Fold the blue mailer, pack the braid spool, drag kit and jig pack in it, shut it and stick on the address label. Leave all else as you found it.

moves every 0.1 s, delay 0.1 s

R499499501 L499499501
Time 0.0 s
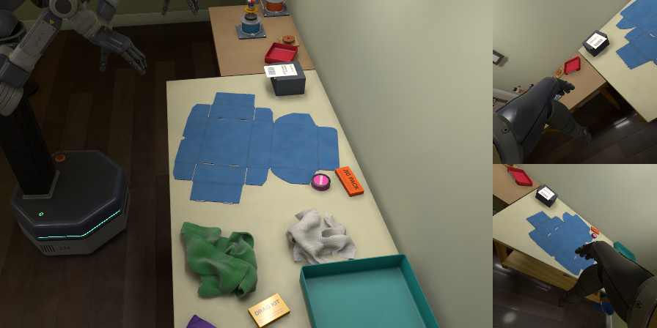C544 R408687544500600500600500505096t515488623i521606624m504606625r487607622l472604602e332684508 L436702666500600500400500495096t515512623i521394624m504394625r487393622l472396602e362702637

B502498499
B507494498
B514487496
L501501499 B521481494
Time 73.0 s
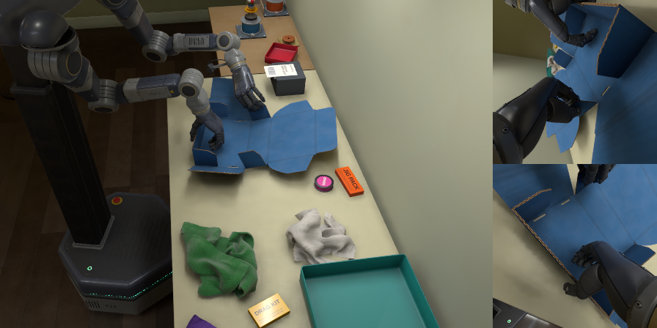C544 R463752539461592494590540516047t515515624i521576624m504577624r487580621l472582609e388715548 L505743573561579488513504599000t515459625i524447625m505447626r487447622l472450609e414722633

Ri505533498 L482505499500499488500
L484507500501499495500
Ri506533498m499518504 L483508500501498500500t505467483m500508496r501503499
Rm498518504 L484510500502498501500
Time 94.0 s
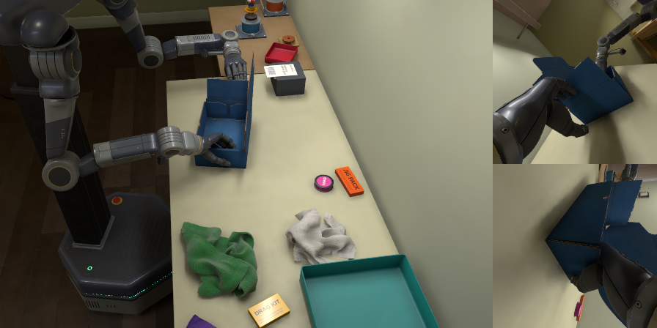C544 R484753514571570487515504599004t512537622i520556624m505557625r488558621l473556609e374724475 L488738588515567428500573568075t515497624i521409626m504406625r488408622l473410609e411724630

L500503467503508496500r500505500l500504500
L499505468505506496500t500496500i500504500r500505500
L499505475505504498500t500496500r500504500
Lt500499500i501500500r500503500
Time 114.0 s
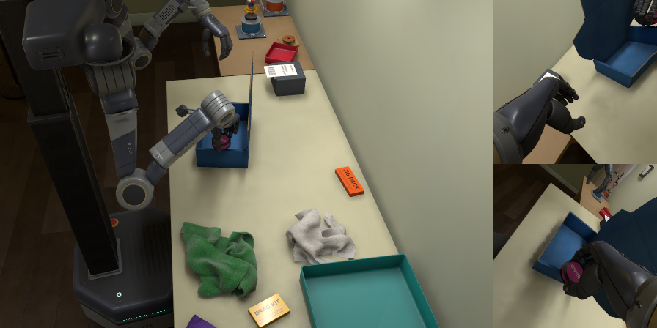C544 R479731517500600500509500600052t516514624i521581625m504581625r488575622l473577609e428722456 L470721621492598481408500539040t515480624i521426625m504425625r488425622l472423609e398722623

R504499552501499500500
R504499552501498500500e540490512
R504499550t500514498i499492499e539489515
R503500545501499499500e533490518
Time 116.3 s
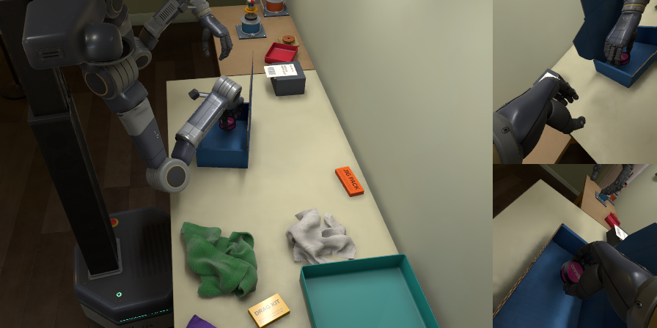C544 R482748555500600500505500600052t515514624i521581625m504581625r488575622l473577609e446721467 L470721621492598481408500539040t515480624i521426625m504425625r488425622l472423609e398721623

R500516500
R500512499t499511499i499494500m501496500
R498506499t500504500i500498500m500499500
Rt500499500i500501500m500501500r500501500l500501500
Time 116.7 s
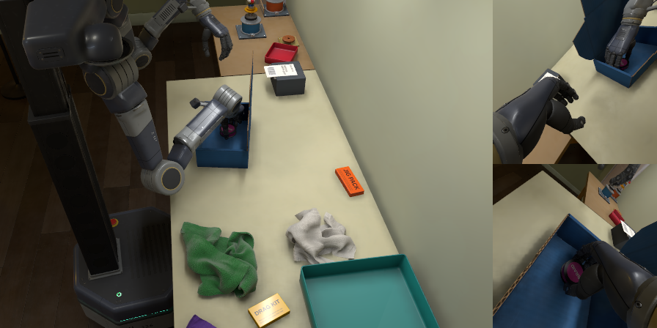C544 R482754555500600500505500600052t515514624i520581625m504581625r488575622l473577609e442722467 L470721621492598481408500539040t515480624i521426625m504425625r488425622l472423609e398722623

Rt501498500i500502500m500502500r500503500l500503500
Rt500497500i500503500m500503500r500504500l500504500
R500500500t500496500i500504500m500504500r500505500l500505500
Rt500492500i500506500m500509500r500513500l500510500
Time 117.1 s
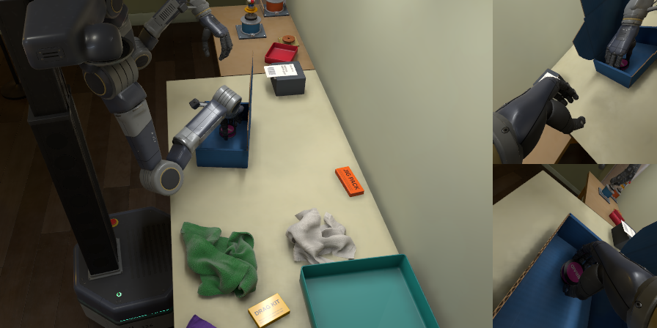C544 R482754555500600500505500600058t515511624i521584625m504583625r488578622l473580609e442723467 L470721621492598481408500539040t515480624i521426625m504425625r488425622l472423609e398721623

Rm500510500
Rt500496500m500509500
Rl500503499
hold
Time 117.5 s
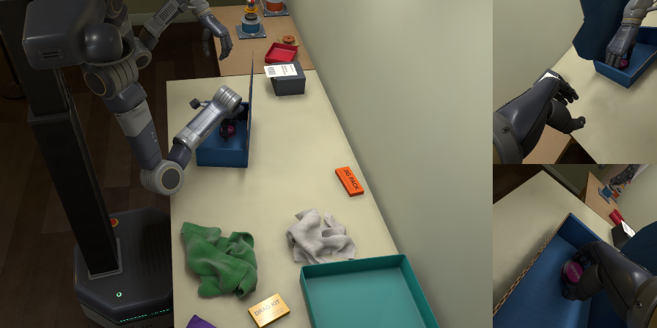C544 R482754555500600500505500600072t515504624i521589625m504593625r488590622l473590609e442723467 L470721621492598481408500539040t515480624i521426625m504425625r488425622l472423609e398722623

hold
R499485500m501500500
R499469500m500499500
R498457499m500496500
R497452495t500505500i500496500r500497500l500496501
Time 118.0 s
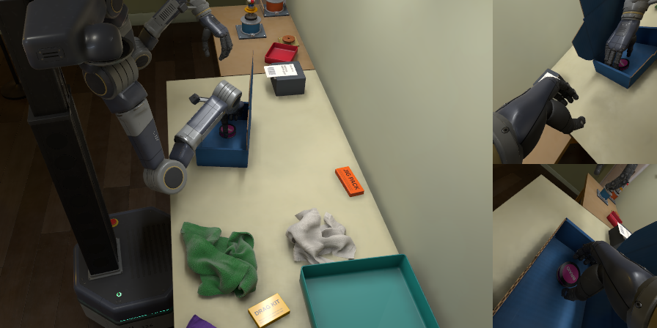C544 R482748555500600500505500600073t515504624i521589625m504594625r488590622l473592608e445721467 L470721621492598481408500539040t515480624i521426625m504425625r488425622l472423609e398721623

R496459481i500495500m500495500r500496500l500495501
R495471465500501500500m500495500e494496483
R495485453500502500500m500495500r500497500l499501499e477503479
R495496447t500503500i500498500m500499500e465508481
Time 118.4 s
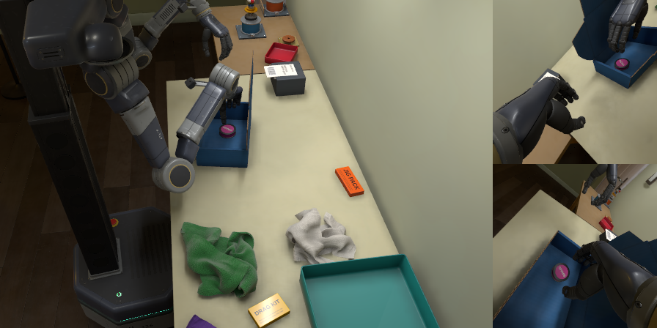C544 R481731548501600500506500600063t515508624i521585625m504588625r488587622l474584611e449718463 L470721621492598481408500539040t515480624i521426625m504425625r488425622l472423609e398721623

R496501446500501501500t500508500i500496500m500499500e461508486
R496501446500502501500t500500501i501500500m500498500e461506490
R495502446t500498500i500502500m500498500e464505492
R495502447499501500500
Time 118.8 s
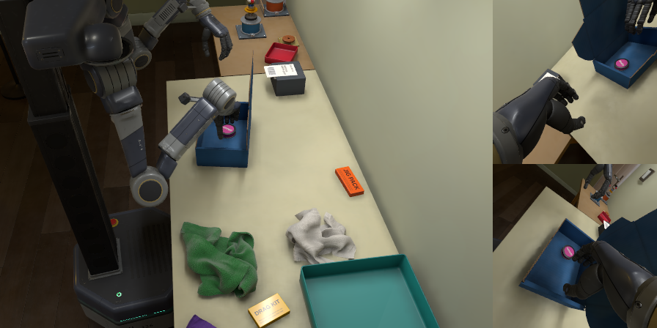C544 R480730525500600501509499600056t515513625i521582625m504586625r488585622l474583611e432721457 L470721621492598481408500539040t515480624i521426625m504425625r488425622l472423609e398721623

R496501447499501500500i500501500
R496501446499502501500
R496502446
R497501446500502500500
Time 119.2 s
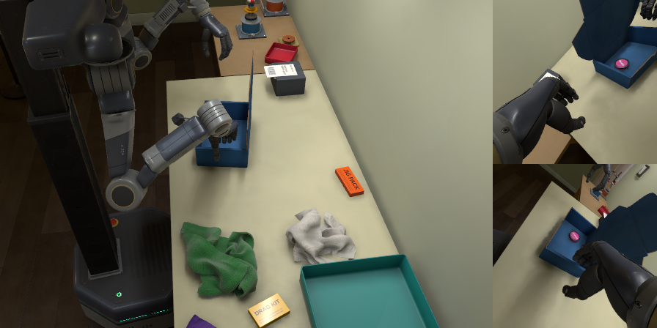C544 R478730502500600500511500599060t515510624i521584625m504584625r488585622l474584611e420722455 L470721621492598481408500539040t515480624i521426625m504425625r488425622l472423609e398722623

R502501447500503500500e488491485
R510501451500506500500e496488480
R526501463499510500500
R541500476499514500500
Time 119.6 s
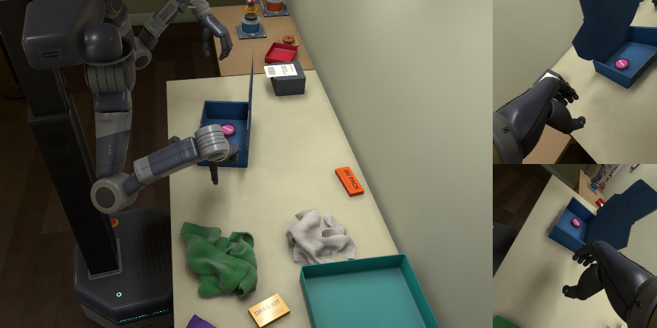C544 R480731479500600501516499599060t515509624i521584625m504584625r488585622l474584611e415719449 L470721621492598481408500539040t515480624i521426625m504425625r488425622l472423609e398721623

R549500489500516500500
R552500498500517500500
R552500503500517500500
R552501505500517499500e531488495
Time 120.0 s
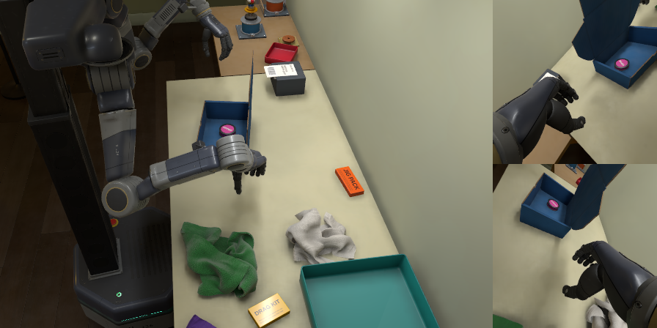C544 R500731472499600501538500592060t515509624i521584625m504584625r488585622l474584611e426714443 L471721620492598481408500539040t515480624i521426625m504425625r488425622l472423609e398722623

R552502508500518498500e530489498
R552504511500518498500e530491502
R550506515500518498500
R549507517500519498500
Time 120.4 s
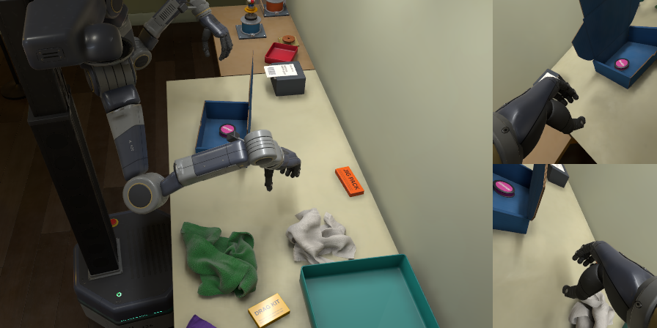C544 R523732475500600501560499580060t515509624i521584625m504584625r488585622l474584611e439709441 L470721620492598481408500539040t515480624i521426625m504425625r488425622l472423609e398721623

R548507520500519498500
R548508522501519498500
R547509522501519498500
R547510522501519498500e532489518
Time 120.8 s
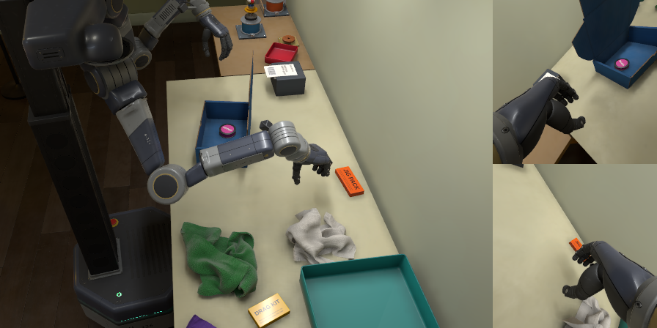C544 R544735483501600501580498560060t515509624i521584625m504584625r488585622l474584611e453706447 L470721620492598481408500539040t515480624i521426625m504425625r488425622l472423609e398721623

R547509523500519498500e533486520
R545509522500518498500e533485524
R539508520500516498500
R531506516500513498500
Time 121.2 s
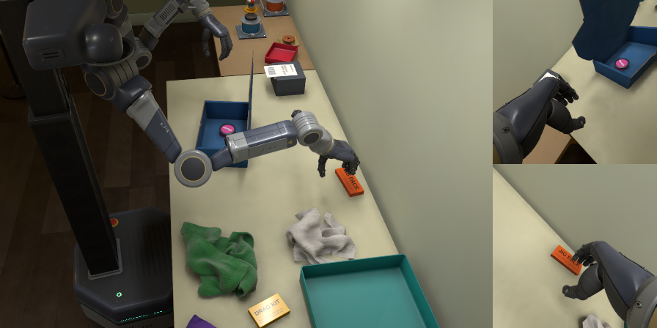C544 R565739492503600501593497536060t515509624i521584625m504584625r488585622l474584611e467700455 L470721620492598481408500539040t515480624i521426625m504425625r488425622l472423609e398722623

R517503510500508498500
R505501504
hold
hold
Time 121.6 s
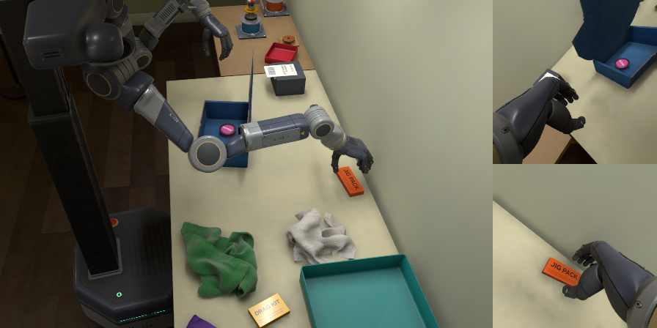C544 R574741496505600501597495524060t515509624i521584625m504584625r488585622l474584611e473697462 L471721621492598481408500539040t515480624i521426625m504425625r488425622l472423609e398722623

hold
hold
R499499501
R498499501
hold
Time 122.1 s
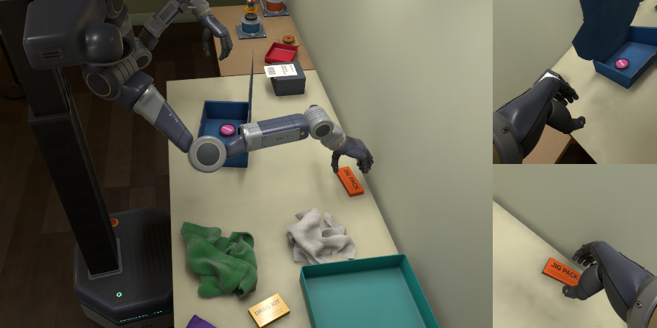C544 R574741496505600501597495524060t515509624i521584625m504584625r488585622l474584611e473697462 L470721621492598481408500539040t515480624i521426625m504425625r488425622l472423609e398722623

hold
hold
R503510501
R507521502
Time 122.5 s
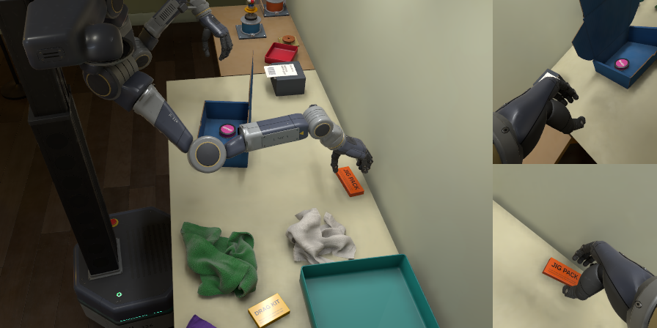C544 R574742497505600501597495524060t515509624i521584625m504584625r488585622l474584611e473697462 L470721621492598481408500539040t515480624i521426625m504425625r488425622l472423609e398722623

R507524502500501500500
R504521501
R501518500
R499515500
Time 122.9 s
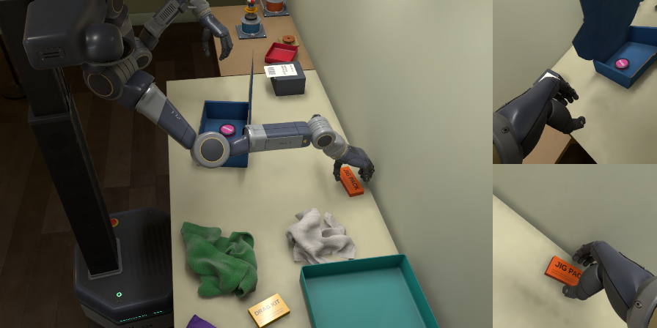C544 R577752497505600501597495523060t515509624i521584625m504584625r488585622l474584611e475698466 L471721621492598481408500539040t515480624i521426625m504425625r488425622l472423609e398722623

R498508500
hold
R499500500
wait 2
Rt500505500i500496500m500496500r500496500
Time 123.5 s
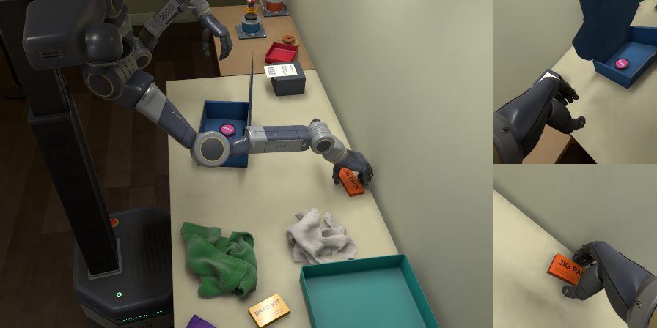C544 R577755497505600501597495523060t515509624i521584625m504584625r488585622l474584611e475698468 L470721621492598481408500539040t515480624i521426625m504425625r488425622l472423609e398722623

Rt500513500i500488500m500488500r500488500l499495499
Ri500488500m500488500r500488500
Rt500503500i500499500m499500500r500495499l499494498
Rt501506499i500500499m500501499r500498499l499496499
